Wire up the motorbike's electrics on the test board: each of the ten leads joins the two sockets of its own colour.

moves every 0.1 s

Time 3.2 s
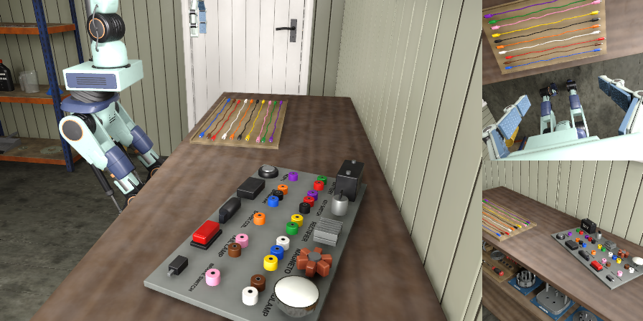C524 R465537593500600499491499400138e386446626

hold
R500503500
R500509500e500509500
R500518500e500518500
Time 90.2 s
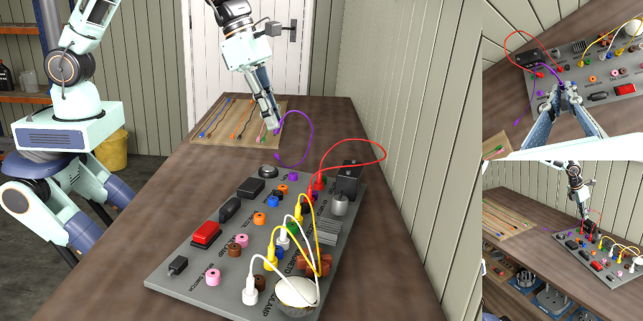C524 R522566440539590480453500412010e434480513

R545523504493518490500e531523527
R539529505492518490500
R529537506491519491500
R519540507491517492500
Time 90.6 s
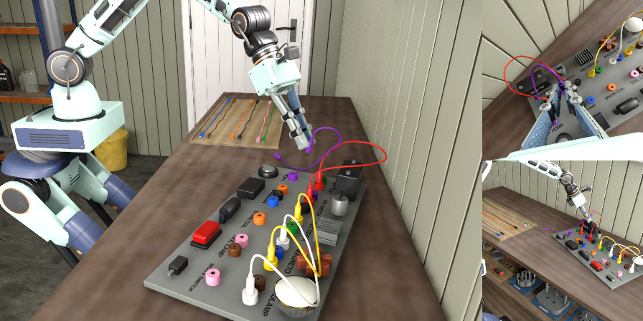C524 R538579442542581459430500429010e447491526

R511537506492514494500
R505532504494511495500
R503524503496506497500
R501518501
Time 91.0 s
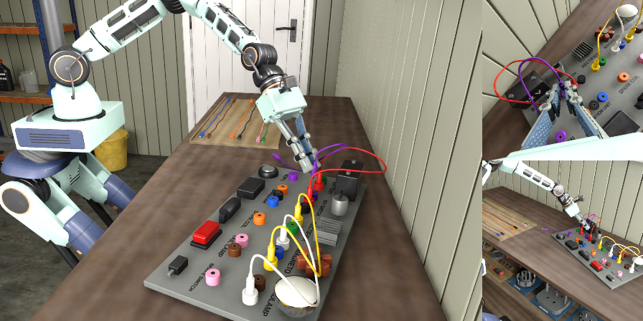C524 R541592443540573445419500441010e456504538

R500512501500501500500
R500508500
hold
hold
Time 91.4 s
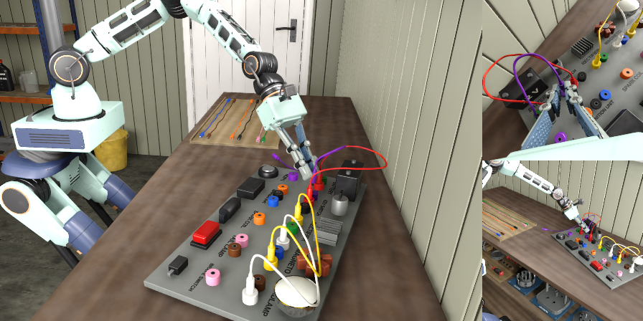C524 R542596443540573445419500442010e457507538

hold
hold
hold
hold
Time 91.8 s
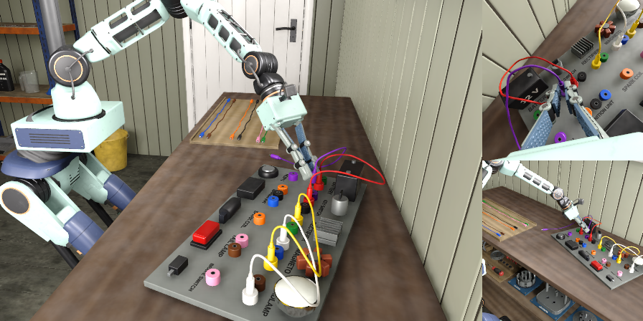C524 R542596443540573445419500442010e457507538

hold
hold
hold
hold
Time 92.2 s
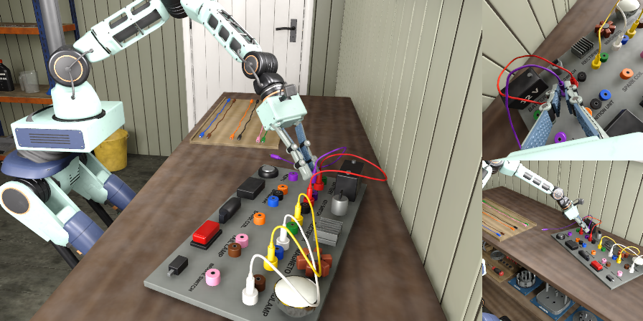C524 R542596443540573445419500442010e457507538

R500503501499500499500
R500506501497500498500
R500510501496500498500
R500511501496500498500
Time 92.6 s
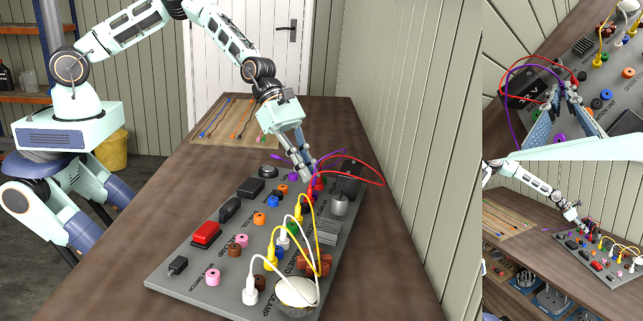C524 R542598444541571443419500442010e458508540

R499511501498500499500
R499511501500500501500
R499512501501500502500
R498516501502500503500
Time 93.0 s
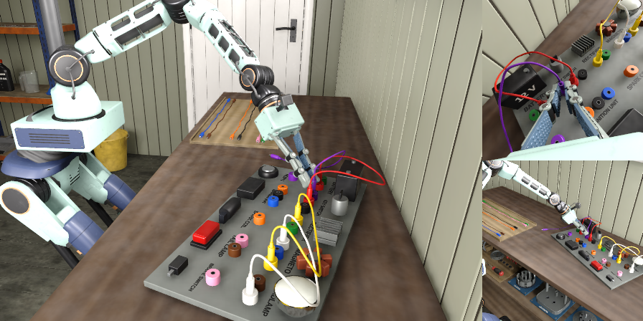C524 R542601444542569441419499442010e459511541

R496518502503500503500
R496519502
R496515502503501503500
hold
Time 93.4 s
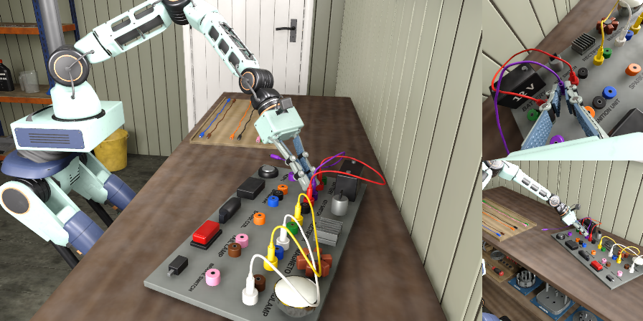C524 R542603444542568441419499441010e459511540

R497511501503501503500
R498506501502500502500
R498501501501500501500
R499498500
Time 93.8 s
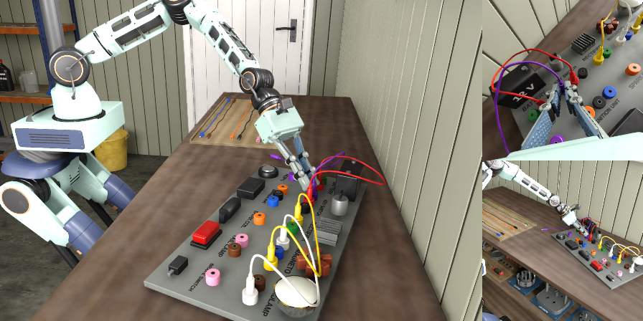C524 R542603444542569441419499441010e459511540

R499497500
R499497500500500500500
hold
hold
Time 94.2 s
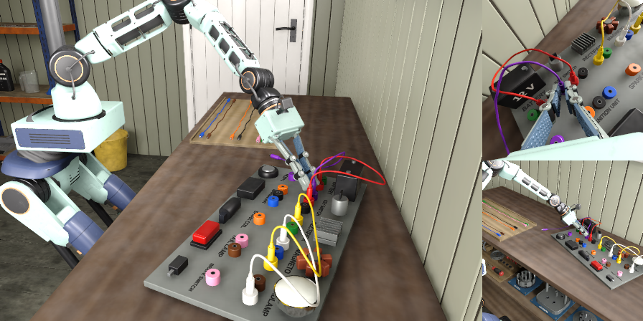C524 R542603444542569441419499441010e459511540

R499497500500501500510
R499497500500501500508
R500497501500500500500
hold
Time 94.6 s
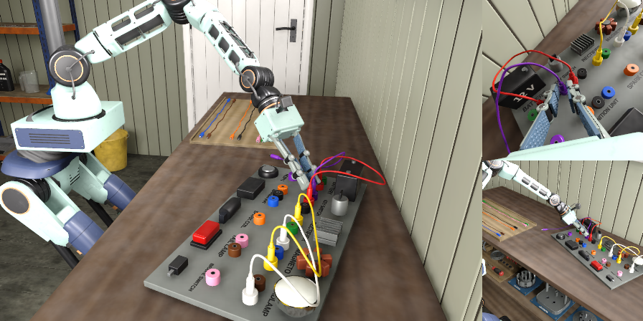C524 R542602444542569441419500442018e459511541

R500500500
R498496501
R497490504
R495481509501500500500
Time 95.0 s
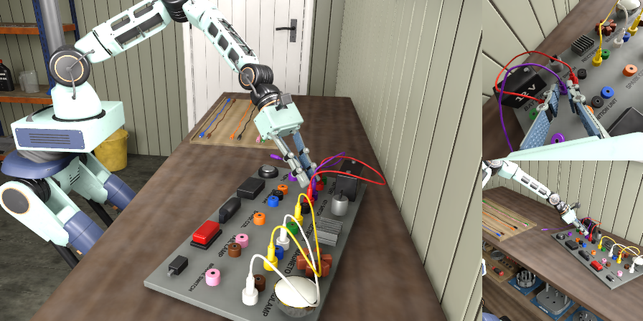C524 R541601444542569441419500442019e458509541

R492473513502500501500
R492464520505501503500
R494462526508502505500
R496465526509502506500
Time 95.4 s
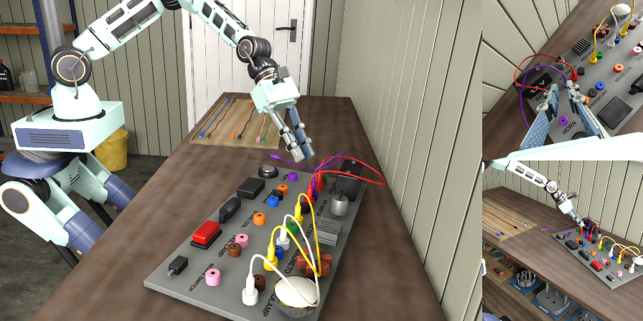C524 R538586453539574446418501442019e451500546

R497472521508502506500e492492506
R498481515506502505500
R499489510504501503500
R500495504
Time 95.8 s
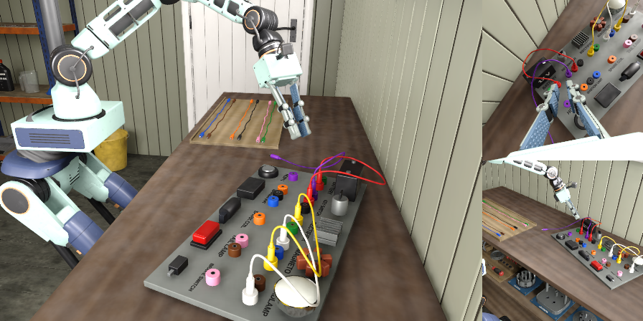C524 R537577460532582452417500444019e448498548

hold
hold
hold
hold
B503495500
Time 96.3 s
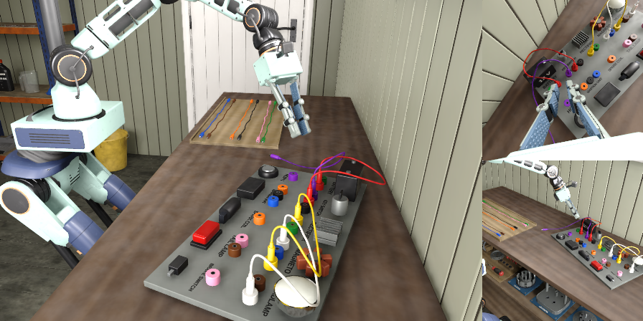C524 R537576460532582452417500444019e448497548

B507489500
B510485500
B508488500
hold
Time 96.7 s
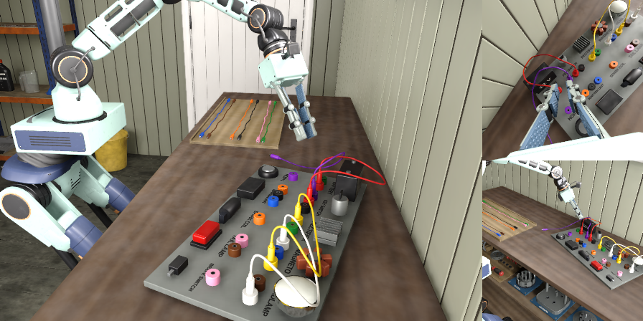C524 R540576455532582452417500444019e451497542

hold
hold
hold
hold
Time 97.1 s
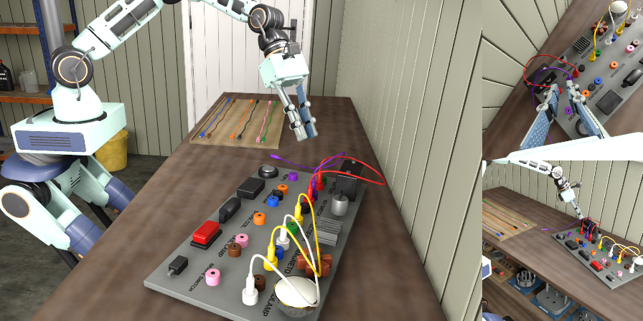C524 R540576455532582452417500444019e451497542

R500500503502500501500
R499500506504501503500
R499499510508502505500
R498500514512503507500
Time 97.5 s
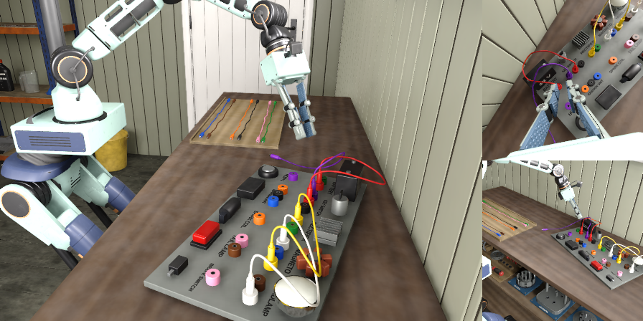C524 R539576457529585456416500445019e451497540

R497500519516504510500
R497500524519505512500
R497500526521505512500
R496501526523505512500
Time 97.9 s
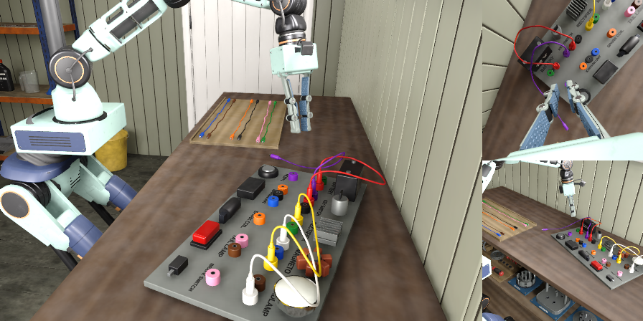C524 R538576467511597480412500452019e457500529

R496504527524505512500
R496508527524505511500
R496514528523505510500
R496521528523505510500
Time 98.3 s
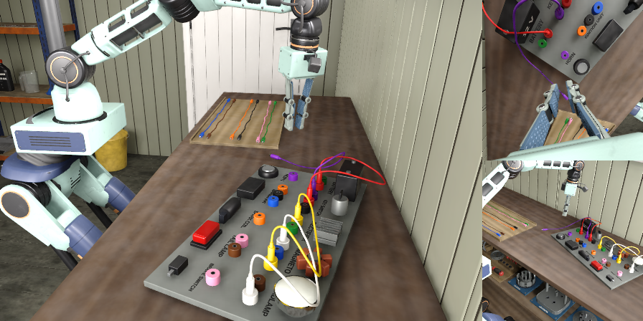C524 R536579479494599513409500459019e463509512

R496531528522504509500
R496539527519504508500
R496538523514503505500
R497533517510502503500
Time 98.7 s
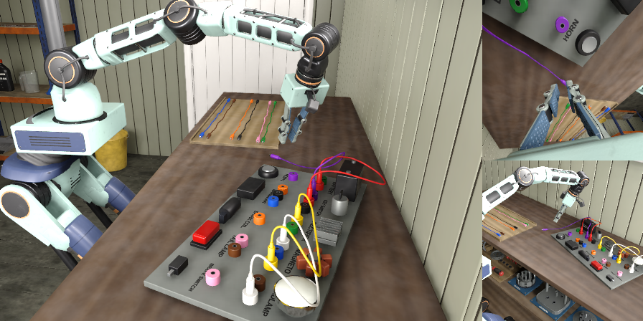C524 R534594490484590540407500464019e468522503

R498523511507502502500
R500515506504501501500
R500507503e503506502
R500502501500500500500
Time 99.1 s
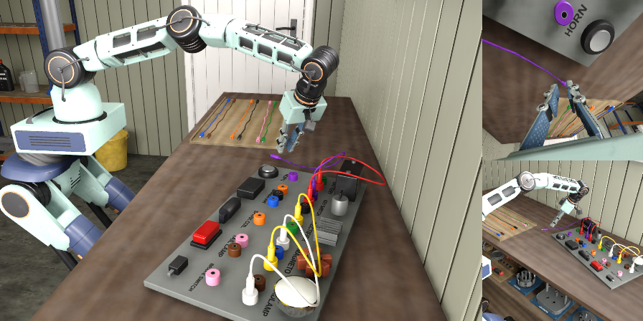C524 R534601494483587546406500465019e469526502

hold
hold
R498501503502500501510
R497503507504500501500
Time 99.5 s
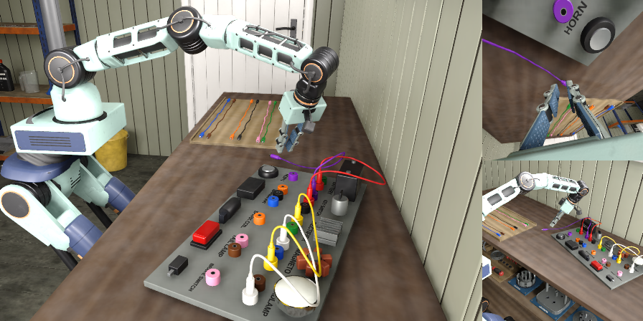C524 R533602495482586548406500465021e469527502

R494507513507500503500
R492510518510499504500
R492512518510499504500
R493512515508500503500
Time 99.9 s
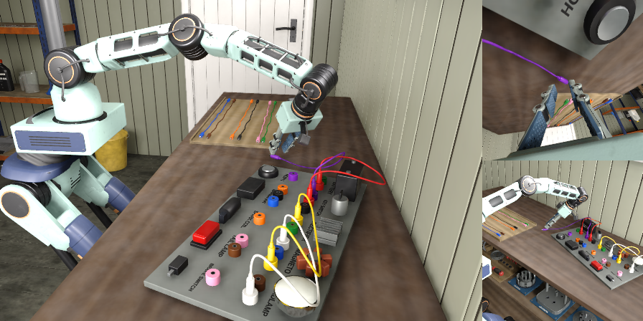C524 R530606502477578558407500464029e470531501

R496512510
R499511505502500500500
R499510502
R500508499
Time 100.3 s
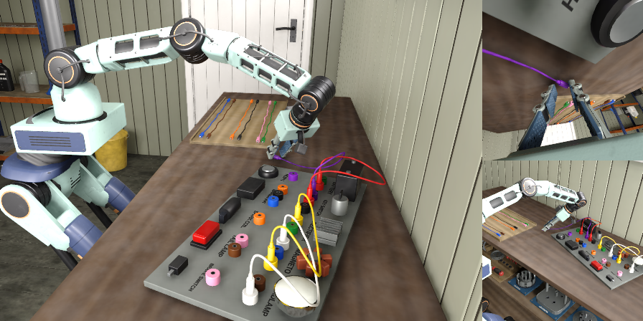C524 R529611504477576561407500464029e471533501

R500504499
hold
hold
R500502500499500500471
hold
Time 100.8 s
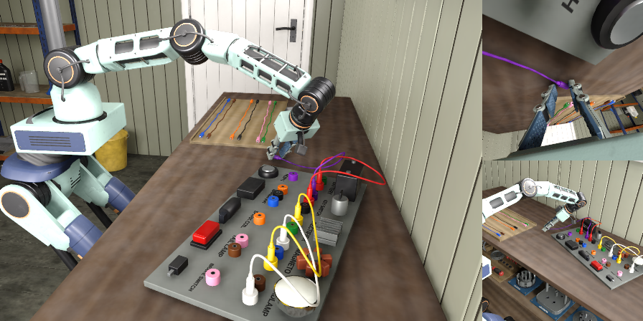C524 R529611504477576560407500464024e471534501

hold
hold
hold
hold
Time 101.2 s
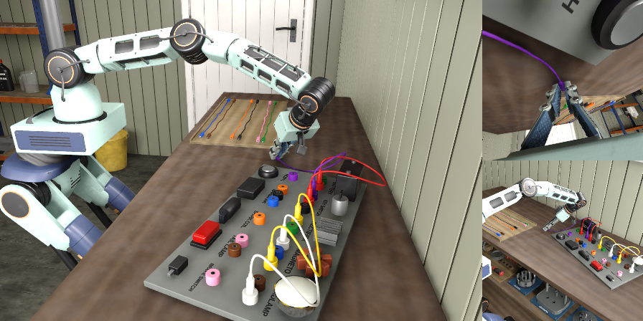C524 R529611504477576560407500464011e471534501

hold
hold
R501498499
R501493499499500499500
R501484498497500498500
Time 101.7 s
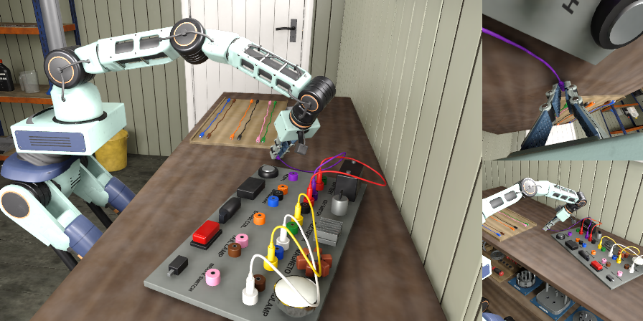C524 R529610503477577560407500464010e470533501

R501474496494500498500
R502466493489500497500
R502461491484499495500
R501460490481499493500e485457536
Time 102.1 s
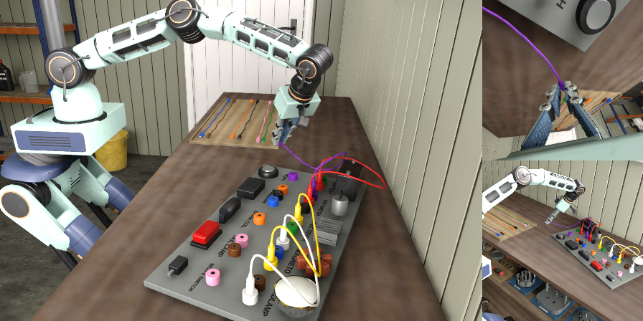C524 R530596501482586547407500464010e467518508

R501463488479499492500
R501466487477499492500
R502469486477499492500
R502473484477499492500
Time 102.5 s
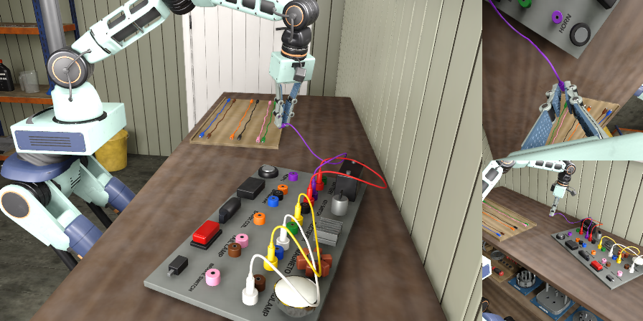C524 R531583496492597521407500463010e458502525

R502478482477499491500
R502484481477499491500
R503488478477499491500e482491537
R503493475477499491500
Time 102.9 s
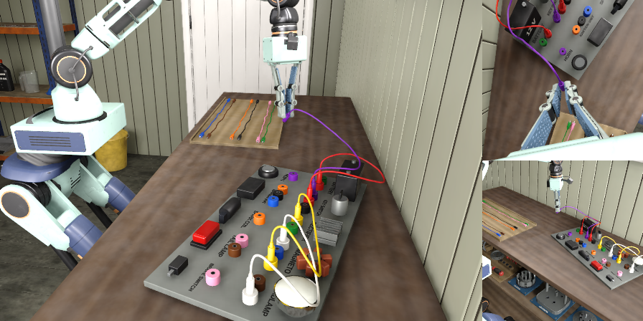C524 R532573486508598483408501462010e449495539

R503498474477499491500
R503502474477499491500
R503505474477499491500
R503514476478500491500
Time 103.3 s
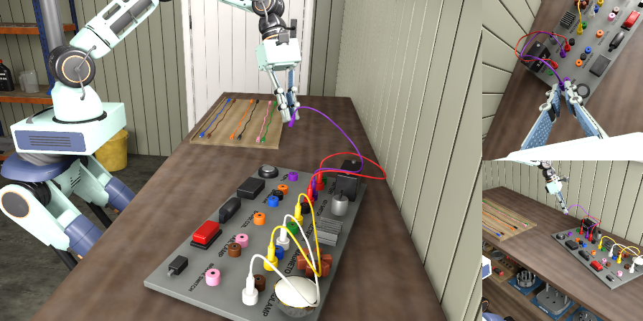C524 R533573475521585453408500460010e445497554

R502528480480500492500
R501538486483499493500
R500539492488499495500
R499533496493500497500
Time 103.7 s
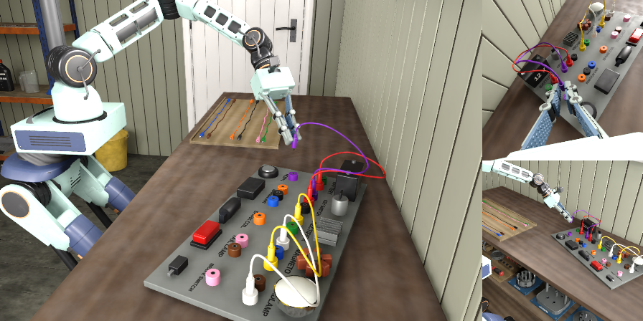C524 R534586469530569434409500459010e447511566

R500526498
R500518500
R499512500500500500500
R500507500
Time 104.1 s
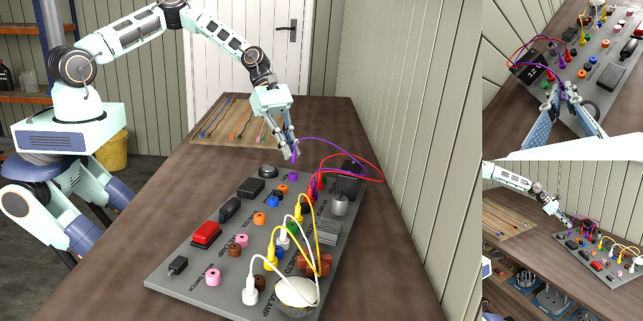C524 R534595469531567432409500459010e449517569

R500504500
hold
hold
hold
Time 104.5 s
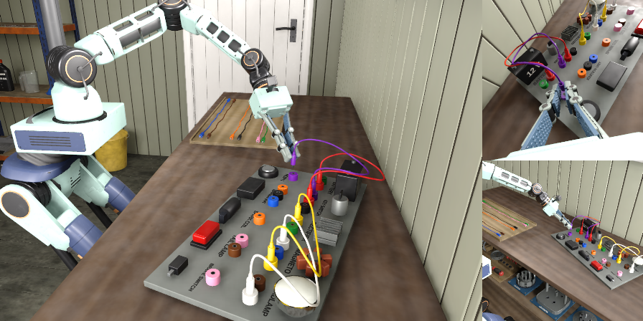C524 R534596469531567432409500459010e449518569

R501502501
R501505502
R501509502499500499500
R501510502
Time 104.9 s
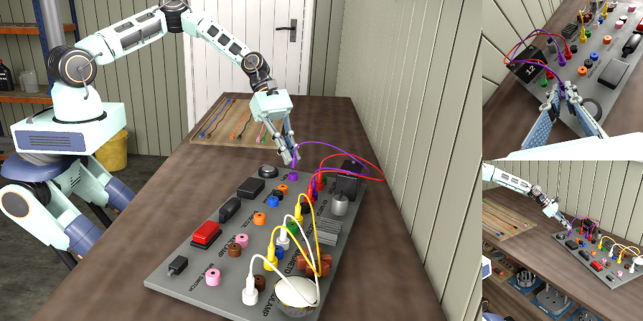C524 R534599469531566432409501459010e449520569

R501510501
R500510500
R499510500501500501500
R498513501502501502500
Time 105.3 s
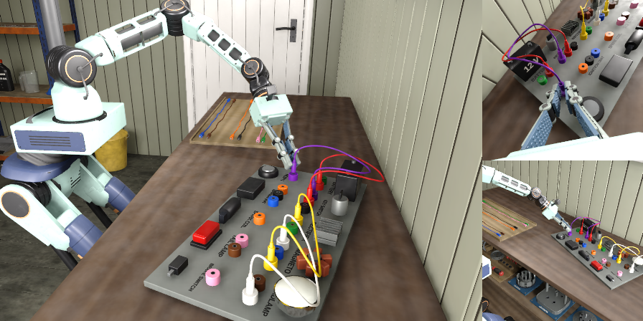C524 R535602469531566431409501459010e450522570

R497514501503501502500
R497515501
hold
hold
R498508501
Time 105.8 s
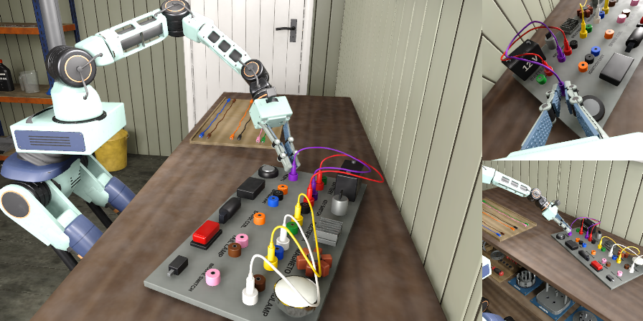C524 R535603469532566432409501459010e451523570

R498504501501500502500
R499500501500500501500
R500497501500500500500
hold
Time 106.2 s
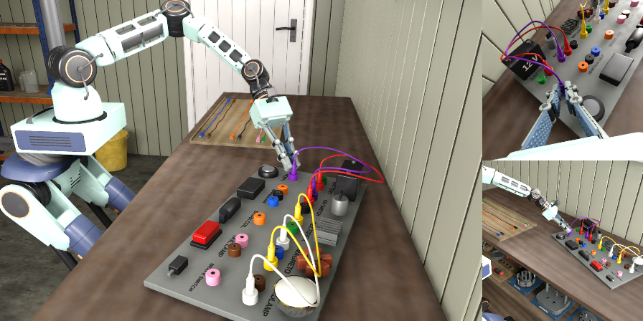C524 R535603469531566431409500459010e450523570

R500496500
hold
hold
R500497501499500499510
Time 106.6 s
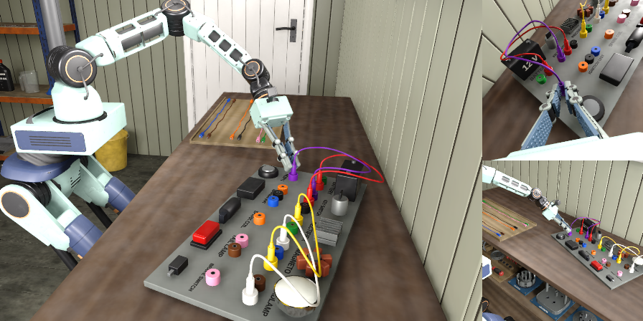C524 R535603469531566432409500459010e450522569

R500497501499500499505
hold
R499501500
hold
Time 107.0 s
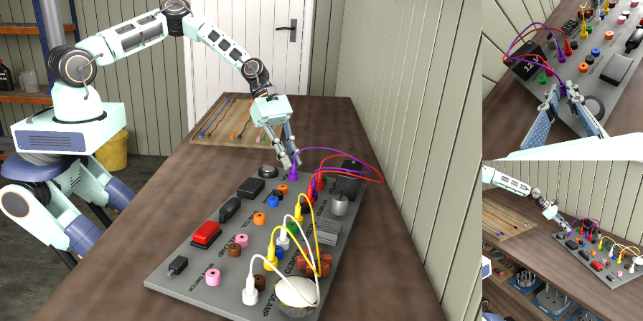C524 R535602470532566431409501459016e450522570

hold
R499498501
R498494503
R497485507500500501500
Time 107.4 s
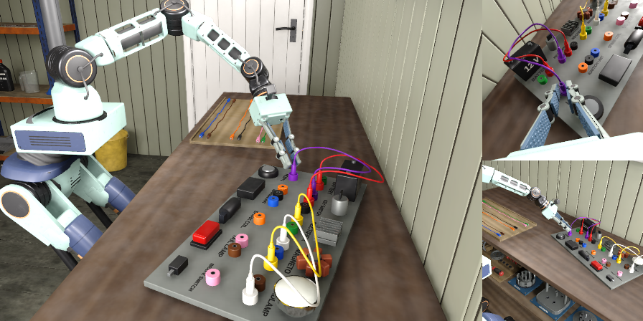C524 R534601470532565431409501459016e449521570

R495475512501499501500
R494469518504494502500
R493467521507488505500e475446486
R493469521510483507500e472436471
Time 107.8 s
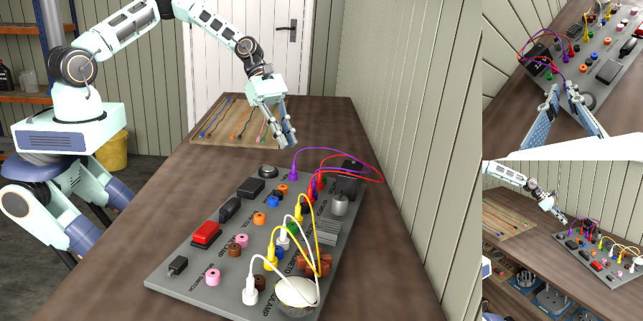C524 R532588477535570438413500450016e441506569

R493473521511480508500
R494478520511479509500
R495483520511479510500
R496488520510478511500
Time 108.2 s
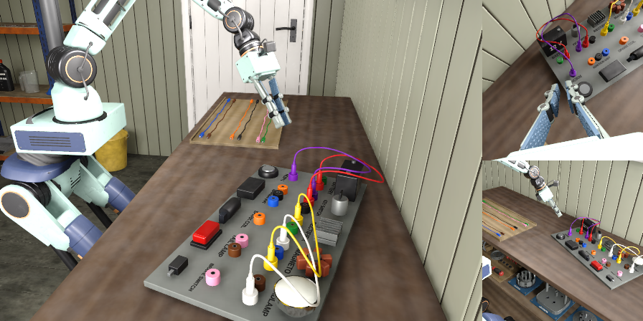C524 R529578486540583462432499426016e430482550

R496493519509478511500
R497496519509478512500
R498498520508478513500
R497499519506478513500
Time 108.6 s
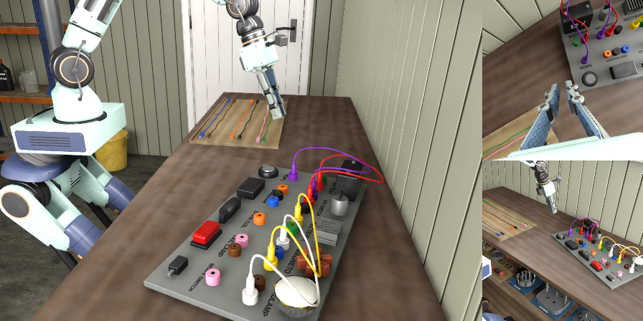C524 R527576494533593485460500408016e429476535

R498500520505478513500
R498500520504479514500
R499500520503479515500
R499500520501478514500
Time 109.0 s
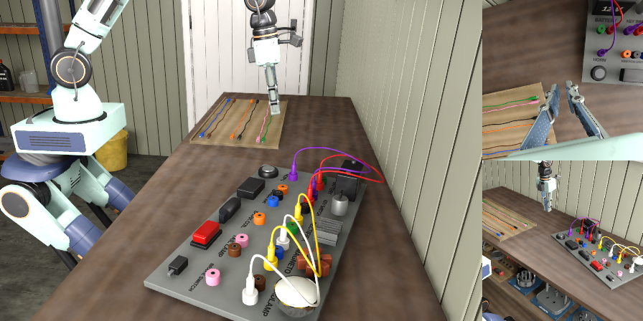C524 R526575503515599498492500400016e436480530

R499501519500478514500e523519503
R499501521499479514500
R500501521498479514500
R500501521497478514500
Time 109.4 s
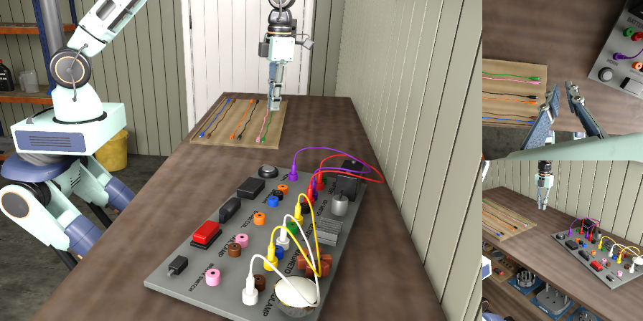C524 R526575512494600498525499403016e446488532

R500501522496479513500
R500502524494479513500
R500501523493478512500
R500503524493478512500
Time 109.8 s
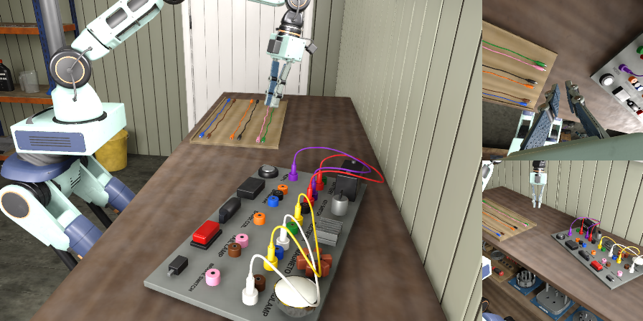C524 R526576522477596484555499417016e454500537

R499505524492479511500
R499509525490479510500
R499512524489479509500
R499517525489479509500
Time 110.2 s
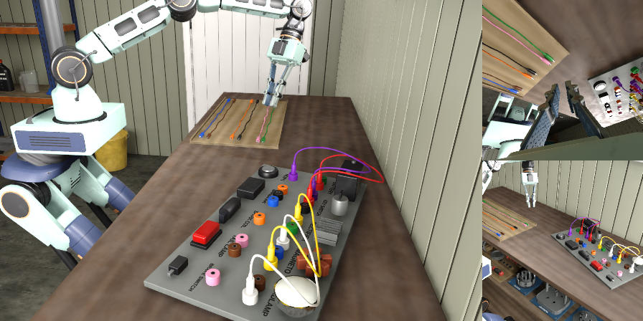C524 R525578531471589465576499435016e459512547

R498521526489479508500
R497527526488479506500
R497532524488480505500
R497533522489482504500
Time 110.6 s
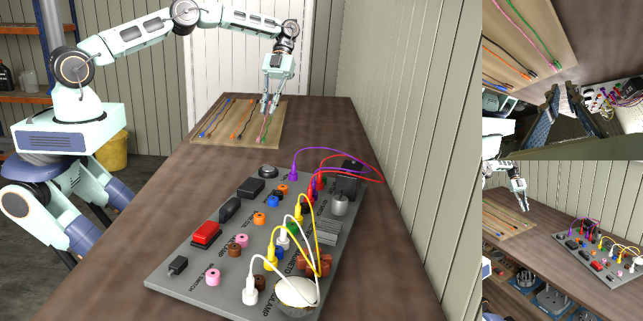C524 R524590544478576439594500466016e457523560

R498530518491485503500
R498522513494489501500
R499515507496494500500
R499508504498497500500
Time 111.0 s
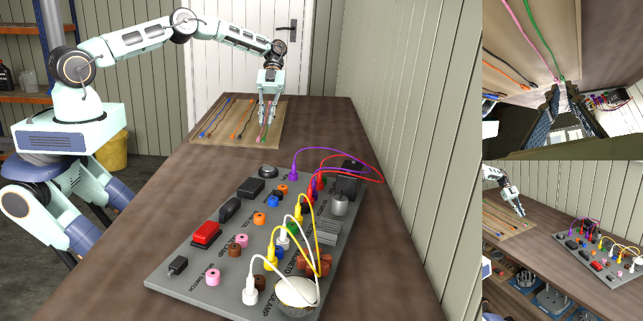C524 R523601550487568428598500482016e454529569

hold
hold
hold
R500502497
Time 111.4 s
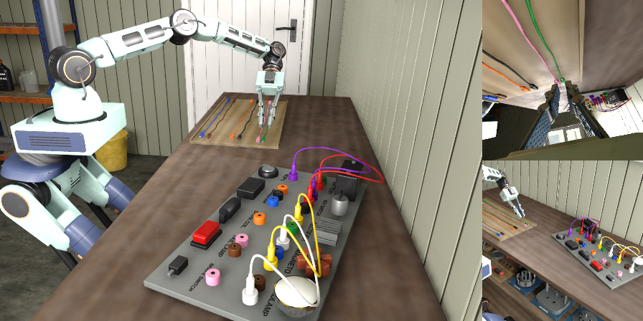C524 R523601550488568428599500483016e453530569

R501505494501499500500
R502509491e500500502
R502511491
R501512494
